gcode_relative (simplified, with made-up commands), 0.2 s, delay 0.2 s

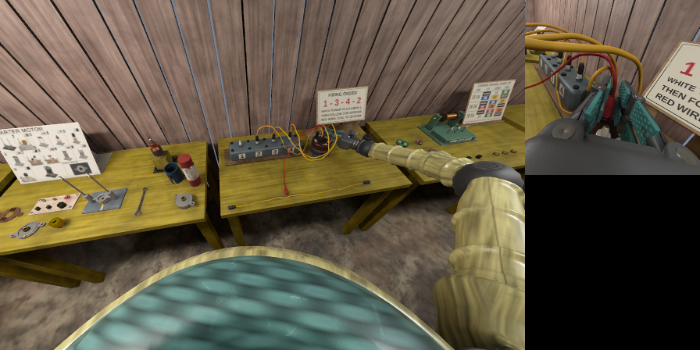R 994 -219 937, 44 90 1, 90 -44 1, 16. Base. Camera 125 11 1548, 63 10 -77, 16 -99 0

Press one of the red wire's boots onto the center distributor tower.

G91 G1 X-0.1 Y-0.1 Z-1.0 A0.0 B0.0 C0.0 S0.0
